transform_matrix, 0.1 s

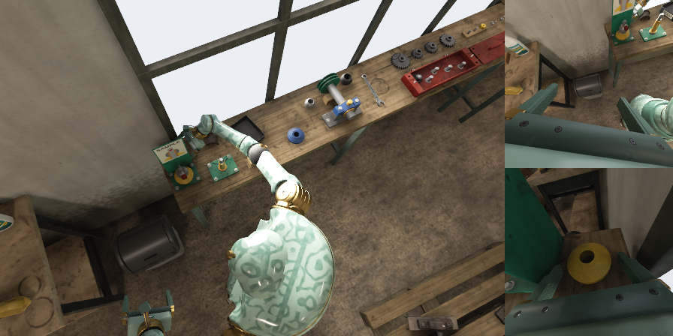R 621 -353 25, 46 69 -55, 83 -56 0, 101. L 376 223 358, 53 -40 -74, -82 -44 -35, 110. Base. Camera 142 48 1355, 9 -32 -94, -93 -38 4
right matrix: 0.306 0.831 0.464 0.621 0.458 -0.556 0.693 -0.353 0.834 0.001 -0.551 0.025; gripper: 0.101
left matrix: 0.189 -0.824 0.535 0.376 -0.801 -0.444 -0.402 0.223 0.569 -0.352 -0.743 0.358; gripper: 0.110
base: 0.000 0.000 0.000

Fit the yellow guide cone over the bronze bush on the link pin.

right matrix: 0.307 0.830 0.466 0.631 0.459 -0.558 0.691 -0.341 0.834 0.002 -0.552 0.017
left matrix: 0.188 -0.824 0.535 0.375 -0.801 -0.444 -0.402 0.223 0.569 -0.352 -0.743 0.358
